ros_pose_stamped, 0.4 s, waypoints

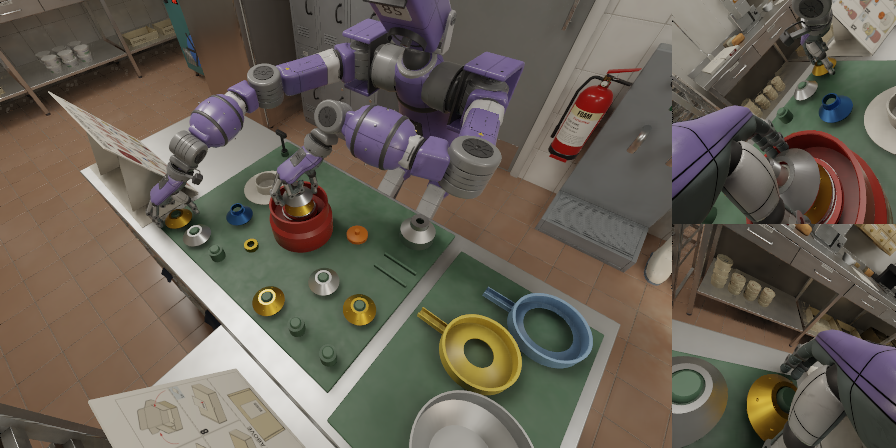R 748 -336 896, 1 -1 -100, 91 -42 1, 86, tips 15 -4 124, 24 97 126, 6 97 125, -10 40 66. L 533 -41 1006, 2 2 -100, -90 43 -1, 72, tips 15 -3 124, 24 -90 125, 6 -90 125, -10 -40 63. Base. Camera 892 434 1585, -46 -44 -77, -66 75 -4
right_pose: {position: {x: 0.7481, y: -0.3360, z: 0.8957}, orientation: {x: 0.844, y: 0.537, z: 0.002, w: 0.006}}
right_gripper: {position: 0.0859}
right_thumb: {thumb_x: 0.0149, thumb_y: -0.0039, thumb_z: 0.1240}
right_index: {index_x: 0.0240, index_y: 0.0971, index_z: 0.1257}
right_middle: {middle_x: 0.0063, middle_y: 0.0970, middle_z: 0.1252}
right_ring: {ring_x: -0.0099, ring_y: 0.0403, ring_z: 0.0657}
left_pose: {position: {x: 0.5328, y: -0.0407, z: 1.0058}, orientation: {x: -0.536, y: 0.844, z: 0.001, w: 0.014}}
left_gripper: {position: 0.0723}
left_thumb: {thumb_x: 0.0152, thumb_y: -0.0027, thumb_z: 0.1244}
left_index: {index_x: 0.0237, index_y: -0.0902, index_z: 0.1253}
left_middle: {middle_x: 0.0061, middle_y: -0.0899, middle_z: 0.1255}
left_ring: {ring_x: -0.0100, ring_y: -0.0403, ring_z: 0.0627}
base: {forward: 0.0000, left: 0.0000, turn_left: 0.000}

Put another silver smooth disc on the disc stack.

right_pose: {position: {x: 0.7481, y: -0.3362, z: 0.8923}, orientation: {x: 0.844, y: 0.536, z: 0.003, w: 0.005}}
right_gripper: {position: 0.0863}
right_index: {index_x: 0.0240, index_y: 0.0970, index_z: 0.1257}
right_middle: {middle_x: 0.0064, middle_y: 0.0970, middle_z: 0.1253}
right_ring: {ring_x: -0.0099, ring_y: 0.0402, ring_z: 0.0658}
left_pose: {position: {x: 0.5332, y: -0.0408, z: 0.9813}, orientation: {x: -0.536, y: 0.844, z: 0.001, w: 0.014}}
left_gripper: {position: 0.0574}
left_thumb: {thumb_x: 0.0151, thumb_y: -0.0054, thumb_z: 0.1245}
left_index: {index_x: 0.0236, index_y: -0.0894, index_z: 0.1254}
left_middle: {middle_x: 0.0061, middle_y: -0.0876, middle_z: 0.1254}
left_ring: {ring_x: -0.0100, ring_y: -0.0404, ring_z: 0.0626}
base: {forward: -0.0001, left: 0.0000, turn_left: 0.000}
